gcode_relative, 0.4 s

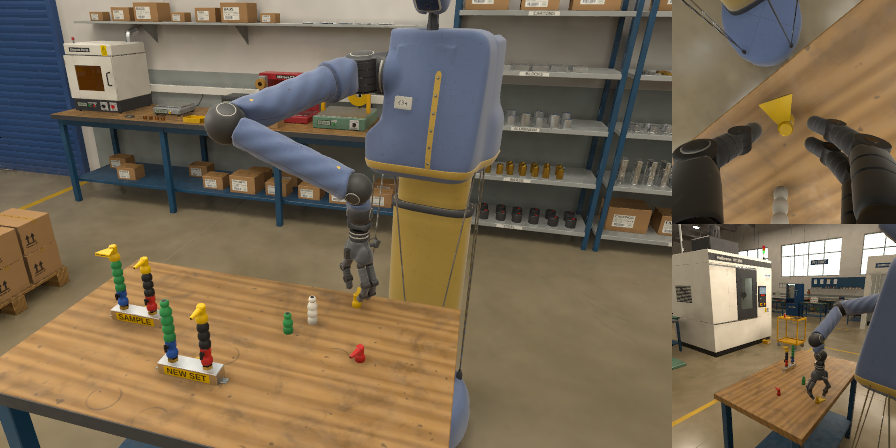R 478 -59 62, 0 -1 -100, 49 87 -1, 58, tips 0 -41 177, 15 39 178, -15 40 178. Camera 1694 484 867, -82 -42 -40, -46 89 1

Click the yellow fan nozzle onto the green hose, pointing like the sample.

G91 G1 X-1.4 Y-1.1 Z-29.8 A0.0 B0.0 C0.3 S21.9
M100 (thumb) 0.0 13.3 0.1
M100 (index) 0.0 -12.8 0.1
M100 (middle) 0.0 -12.8 0.1
